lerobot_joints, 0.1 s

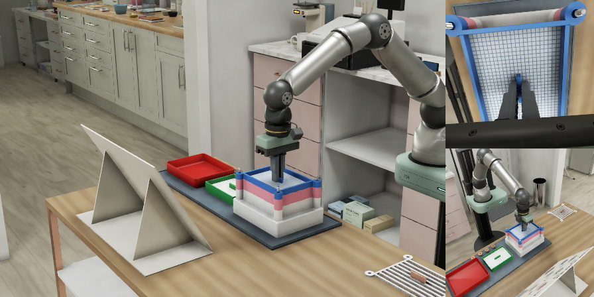R joints 10 40 10 77 -7 63 -89, 649 -35 131, 0 0 -100, 100 0 0, 5. Torso joints 467. Base. Camera 1656 1224 771, -52 -79 -33, -83 56 -2
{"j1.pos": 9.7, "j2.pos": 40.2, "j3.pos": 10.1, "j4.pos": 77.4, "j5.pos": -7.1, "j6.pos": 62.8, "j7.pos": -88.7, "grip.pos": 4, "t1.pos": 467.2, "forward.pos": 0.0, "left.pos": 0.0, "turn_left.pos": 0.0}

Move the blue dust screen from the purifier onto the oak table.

{"j1.pos": 9.7, "j2.pos": 39.5, "j3.pos": 10.2, "j4.pos": 76.8, "j5.pos": -7.0, "j6.pos": 64.2, "j7.pos": -88.7, "grip.pos": 0, "t1.pos": 467.3, "forward.pos": 0.0, "left.pos": 0.0, "turn_left.pos": 0.0}
